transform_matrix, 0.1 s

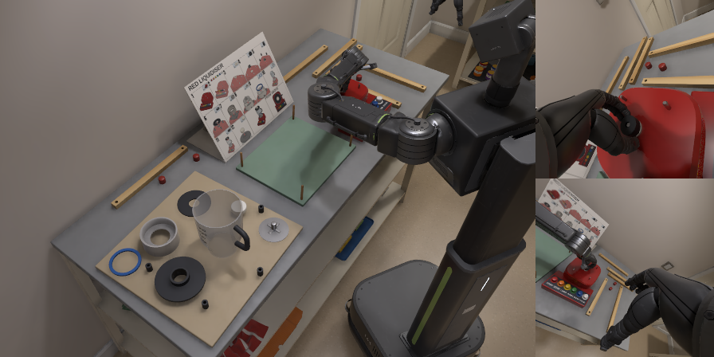R 449 -155 1286, 0 0 -100, 94 35 0, 81, tips 13 -10 103, 18 89 104, 3 90 105, -11 90 102, -24 88 86. L 642 68 961, -1 0 -100, -99 11 1, 36, tips 12 -15 104, 20 -64 105, 5 -64 106, -9 -34 52, -18 -33 46. Base. Camera -583 884 2051, 62 -26 -74, -40 -92 -1
right matrix: -0.348 0.938 -0.001 0.449 0.938 0.348 0.001 -0.155 0.001 0.000 -1.000 1.286; gripper: 0.081; thumb: 0.013 -0.010 0.103; index: 0.018 0.089 0.104; middle: 0.003 0.090 0.105; ring: -0.011 0.090 0.102; little: -0.024 0.088 0.086
left matrix: -0.111 -0.994 -0.012 0.642 -0.994 0.111 0.003 0.068 -0.001 0.012 -1.000 0.961; gripper: 0.036; thumb: 0.012 -0.015 0.104; index: 0.020 -0.064 0.105; middle: 0.005 -0.064 0.106; ring: -0.009 -0.034 0.052; little: -0.018 -0.033 0.046
base: 0.000 0.000 0.000

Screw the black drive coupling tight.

right matrix: -0.348 0.938 -0.001 0.449 0.938 0.348 0.001 -0.155 0.001 -0.001 -1.000 1.286
left matrix: 0.039 -0.999 0.000 0.643 -0.999 -0.039 0.007 0.067 -0.007 0.000 -1.000 0.961; thumb: 0.012 -0.016 0.104; index: 0.020 -0.063 0.105; middle: 0.005 -0.065 0.106; ring: -0.009 -0.034 0.054; little: -0.017 -0.033 0.049
